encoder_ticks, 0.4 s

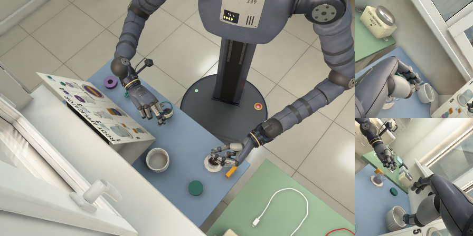R joints -16 35 5 120 88 -50 -67, 429 -201 172, 44 37 -82, 37 76 54, 60, tips 15 9 125, 23 85 126, 7 84 125, -10 40 66, -21 39 60. L joints 3 34 -42 101 40 -2 82, 478 38 126, 20 -97 -11, -96 -21 17, 0, tips 15 -41 124, 24 -53 126, 6 -53 125, -10 -43 56, -22 -42 51. Torso joints 738. Base. Camera 809 60 1144, -38 -17 -91, -31 95 -5
1867,2446,2109,3408,3049,1481,1284,60,15,9,125,23,85,126,7,84,125,-10,40,66,-21,39,60,2086,2433,1575,3198,2502,2024,2977,0,15,-41,124,24,-53,126,6,-53,125,-10,-43,56,-22,-42,51,738,0,0,2048

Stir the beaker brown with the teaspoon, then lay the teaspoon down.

1867,2445,2109,3409,3049,1481,1285,61,15,9,125,24,85,126,6,85,125,-10,40,66,-21,39,60,2116,2419,1563,3174,2509,2020,2976,0,17,-54,119,22,-47,124,6,-45,121,-11,-42,56,-21,-41,51,738,0,0,2048
